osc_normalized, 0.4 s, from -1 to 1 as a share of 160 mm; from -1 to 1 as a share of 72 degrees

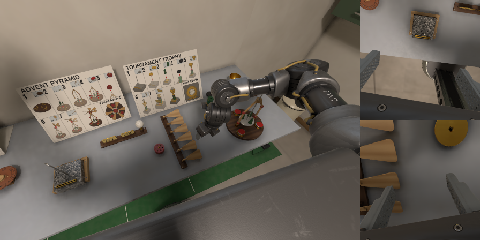R 440 -247 855, 18 4 -98, 26 -97 1, 73. L 471 422 1249, 0 0 -100, 0 -100 0, 110. Base. Head -17 54. Camera 119 -22 1491, 56 -17 -81, -30 -96 0

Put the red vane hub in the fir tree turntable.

[0.069, 0.623, -0.032, -0.024, 0.061, 0.151, -0.33, 0.000, 0.000, 0.000, 0.000, 0.000, 0.000, -1.00, 0.000, 0.000, 0.000, 0.000, 0.000]
